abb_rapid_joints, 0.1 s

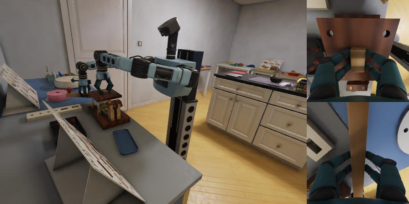R joints 86 42 -89 59 -92 87 -49, 595 -340 69, 0 0 -100, -40 -91 0, 23, tips 19 -19 130, 19 20 131, -19 20 130, -19 -20 130. L joints 100 -7 -90 59 -81 95 -101, 483 -93 171, -2 1 -100, -98 -21 1, 26, tips 19 21 130, 19 -21 130, -19 -21 130, -19 21 130. Torso joints 633. Base. Camera 616 859 494, -43 -82 -38, -90 44 7
T_ROB_R: MoveAbsJ [86.5,41.9,-89.2,58.7,-91.8,87.2,-49.4], vmax, fine, tool0;
T_ROB_R: g_MoveTo 23.4;
T_ROB_R: Set_thumb [18.6,-19.4,129.9];
T_ROB_R: Set_index [18.6,20.3,130.7];
T_ROB_R: Set_middle [-18.6,20.1,130.4];
T_ROB_R: Set_ring [-18.6,-19.6,130.3];
T_ROB_L: MoveAbsJ [99.8,-7.2,-89.7,58.6,-80.7,94.9,-101.5], vmax, fine, tool0;
T_ROB_L: g_MoveTo 25.5;
T_ROB_L: Set_thumb [18.6,20.7,129.9];
T_ROB_L: Set_index [18.6,-21.0,130.2];
T_ROB_L: Set_middle [-18.6,-20.9,130.4];
T_ROB_L: Set_ring [-18.6,20.8,130.4];
Set_torso [632.8];
Set_base [0.0,0.0,0.0];

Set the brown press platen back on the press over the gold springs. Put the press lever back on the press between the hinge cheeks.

T_ROB_R: MoveAbsJ [86.5,41.9,-89.2,58.9,-91.7,87.4,-49.2], vmax, fine, tool0;
T_ROB_R: g_MoveTo 8.8;
T_ROB_R: Set_thumb [18.6,0.6,121.1];
T_ROB_R: Set_index [18.6,-12.9,113.4];
T_ROB_R: Set_middle [-18.6,-12.8,112.4];
T_ROB_R: Set_ring [-18.6,11.8,113.9];
T_ROB_L: MoveAbsJ [97.3,-9.5,-91.4,56.5,-82.5,91.7,-101.7], vmax, fine, tool0;
T_ROB_L: g_MoveTo 10.9;
T_ROB_L: Set_thumb [18.6,0.4,121.1];
T_ROB_L: Set_index [18.6,9.6,115.0];
T_ROB_L: Set_middle [-18.6,10.5,114.3];
T_ROB_L: Set_ring [-18.6,-10.6,114.3];
Set_base [0.1,-0.2,0.0];
